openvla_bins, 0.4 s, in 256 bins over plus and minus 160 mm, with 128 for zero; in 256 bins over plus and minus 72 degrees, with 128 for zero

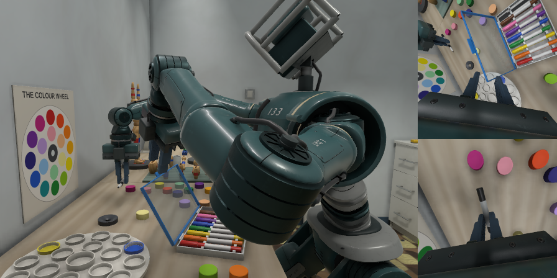R -285 135 907, 0 99 13, 100 -1 9, 11. L -111 50 602, -21 79 57, 55 58 -60, 34. Base. Camera 331, 1 -99 -13

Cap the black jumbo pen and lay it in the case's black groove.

157 81 159 128 68 120 0 149 137 174 116 103 107 79 128 128 128
